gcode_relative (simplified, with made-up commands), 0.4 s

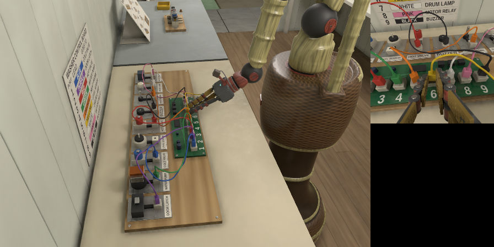R 490 194 66, 80 16 -57, 19 -98 -1, 16. Base. Camera 358 1230 807, 12 -78 -62, -99 -15 -1

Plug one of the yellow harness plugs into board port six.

G91 G1 X-0.1 Y0.8 Z1.3 A0.1 B-0.1 C0.1 S27.1
